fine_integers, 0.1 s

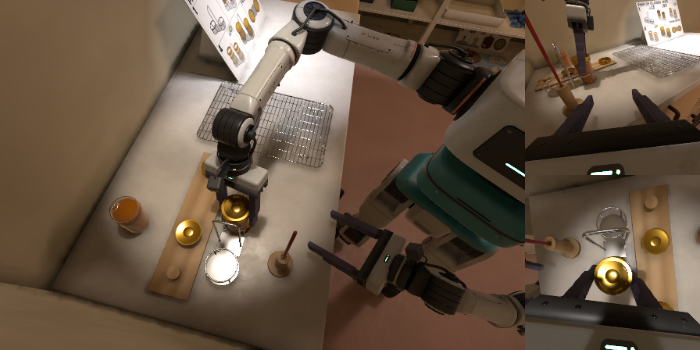R 526 -389 978, 17 19 -97, 30 -95 -13, 73. L 401 -212 967, 11 -92 -37, -99 -12 0, 92. Base. Camera 671 -191 1621, -36 -32 -88, -71 70 4
52566,-38940,97833,-29298,-4290,-3001,7314,40081,-21205,96748,15884,-14119,10717,9172,0,0,0

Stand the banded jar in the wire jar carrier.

52536,-38949,97644,-29310,-4300,-2942,9615,40102,-21218,96735,15886,-14117,10712,9172,-13,7,-2
